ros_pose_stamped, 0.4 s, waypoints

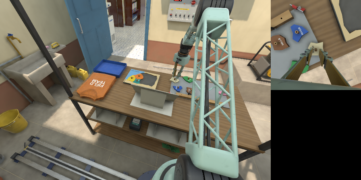R 843 -501 70, 0 0 -100, 94 35 0, 32. Base. Camera 57 186 826, 67 -21 -71, -30 -95 0
pose: {position: {x: 0.8429, y: -0.5005, z: 0.0700}, orientation: {x: -0.570, y: -0.822, z: -0.002, w: 0.000}}
gripper: {position: 0.0320}
base: {forward: 0.0000, left: 0.0000, turn_left: 0.000}

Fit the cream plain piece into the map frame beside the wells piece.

pose: {position: {x: 0.8405, y: -0.4985, z: 0.0455}, orientation: {x: -0.570, y: -0.822, z: 0.000, w: -0.001}}
base: {forward: 0.0000, left: -0.0001, turn_left: 0.000}
